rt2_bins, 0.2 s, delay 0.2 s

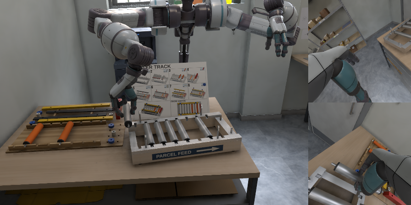R 823 -375 1019, -2 16 -99, 9 -98 -16, 12, tips 21 36 153, 23 82 154, 9 55 79. L 524 378 1179, 0 0 -100, -100 0 0, 119, tips 21 14 152, 30 -130 154, 6 -130 154. Base. Camera 1812 -271 1512, -91 1 -42, 4 100 -5

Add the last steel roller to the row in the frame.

0 131 133 107 129 128 128 255 128 128 128 128 128 128 128 128 128 128 128 128 128 128 128 0 128 128 128 128 128 128 128 128 128 128 128 128
